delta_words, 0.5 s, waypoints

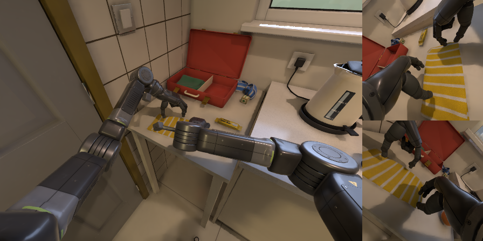R 45 465 403, 7 97 21, 33 -22 92, 19, tips 15 30 124, 23 64 125, 6 64 126, -10 40 66, -21 39 59. L -43 455 529, 4 100 1, -99 4 -12, 75, tips 15 -2 124, 24 -91 125, 6 -91 125, -9 -40 66, -22 -39 60. Base. Head 13 38. Camera 1336, -1 68 73, 100 2 0

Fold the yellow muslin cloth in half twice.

R down 3 near 1 tipaway 3 tipright 1 close 1t500500500i500500501m500500500r500500500l500500500 L right 13 down 15 near 9 cw 11 tipleft 2 open 1t500500500i500501500m500501500r500500500l500500500 B500500500 E500501
